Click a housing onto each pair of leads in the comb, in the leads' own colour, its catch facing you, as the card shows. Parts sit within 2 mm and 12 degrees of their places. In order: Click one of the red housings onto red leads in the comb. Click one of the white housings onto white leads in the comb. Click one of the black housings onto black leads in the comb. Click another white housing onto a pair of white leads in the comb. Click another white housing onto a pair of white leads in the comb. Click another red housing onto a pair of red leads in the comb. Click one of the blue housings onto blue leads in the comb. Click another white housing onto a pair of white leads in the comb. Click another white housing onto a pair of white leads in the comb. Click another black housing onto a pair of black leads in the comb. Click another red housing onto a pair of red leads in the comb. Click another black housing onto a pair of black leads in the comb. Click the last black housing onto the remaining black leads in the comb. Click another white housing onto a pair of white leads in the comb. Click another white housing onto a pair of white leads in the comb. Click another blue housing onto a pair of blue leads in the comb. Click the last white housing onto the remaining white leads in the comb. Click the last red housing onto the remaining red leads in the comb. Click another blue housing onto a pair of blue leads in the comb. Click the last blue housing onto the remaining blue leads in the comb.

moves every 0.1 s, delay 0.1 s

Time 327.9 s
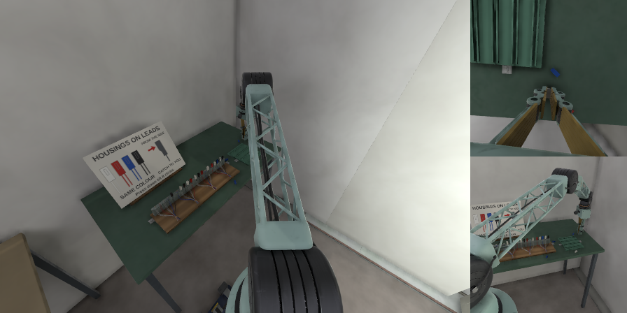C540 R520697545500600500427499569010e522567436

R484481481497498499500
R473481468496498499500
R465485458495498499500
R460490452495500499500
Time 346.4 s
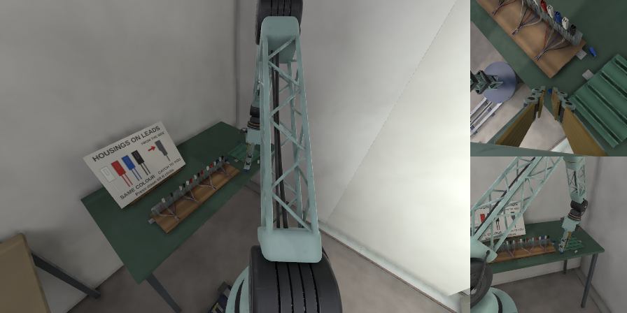C540 R520690458482595476498524597019e531510412

R502500502495479522500
R501501503495479523500
R502501504495479523500
R502501503495479523500
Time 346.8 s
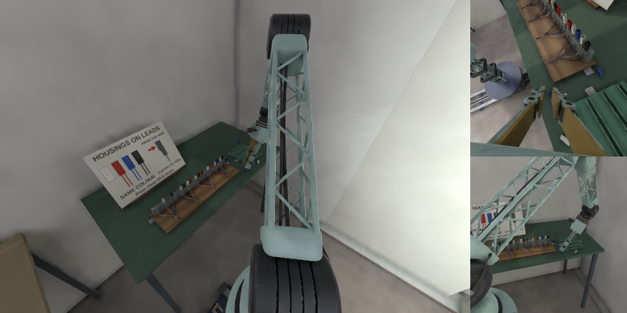C540 R520689459464585462463524590019e541522418

R501502503495479523500
R501503503495480522500
R501503503495481520500
R501502503496483518500
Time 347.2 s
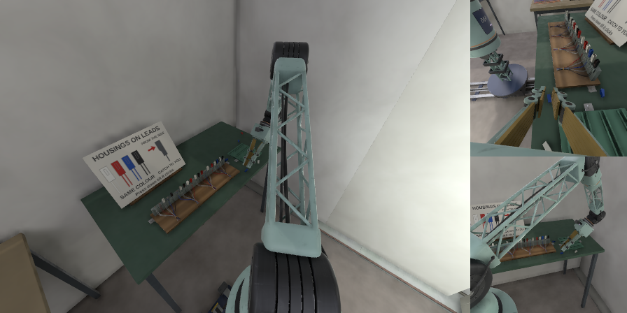C540 R521689460455571445432514572019e547540426

R501503502496487515500
R501503501497490512500
R500503500498493509500
R499502500498495506500
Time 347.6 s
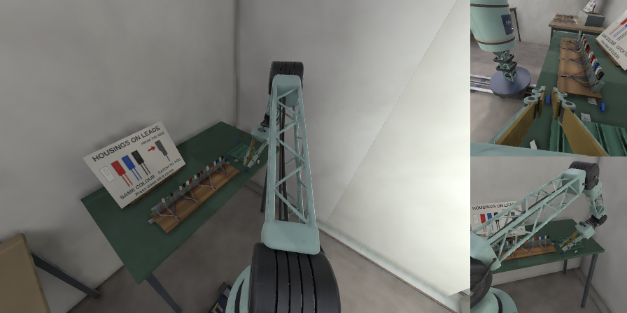C540 R522690461454560434419502558019e548556432

hold
hold
hold
hold
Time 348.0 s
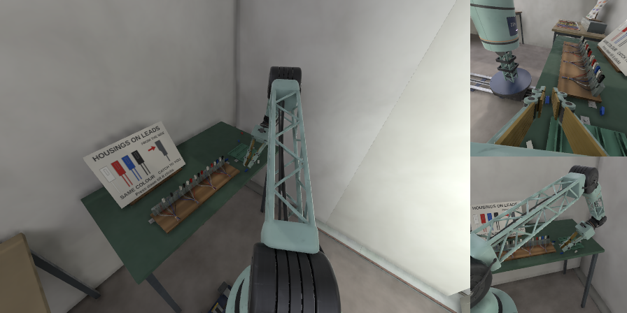C540 R521691461454557432417500556019e548561433

R500506500
R500512500500499500500
R500515501
R499512501
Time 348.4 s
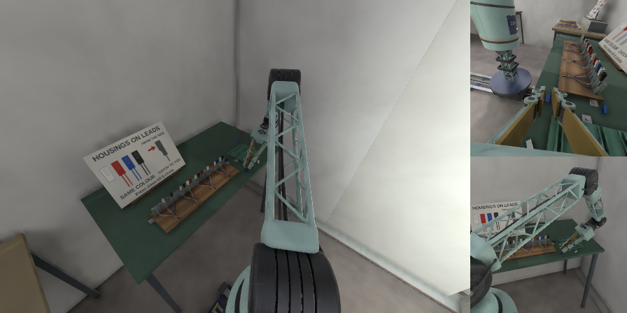C540 R521694461455557432417500555019e548563433

R500509500
R500506499
R500503500
R500501500500500500481
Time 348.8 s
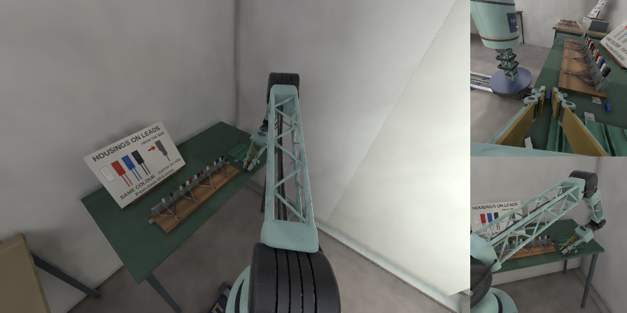C540 R521697461455557431417500555019e548567434

hold
hold
hold
hold
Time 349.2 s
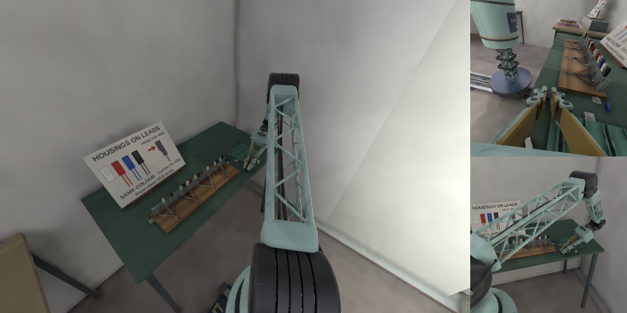C540 R521697461455557431417500555010e548567435

R500497500
R500493500
R498486499501502497500
R495480498501505494500
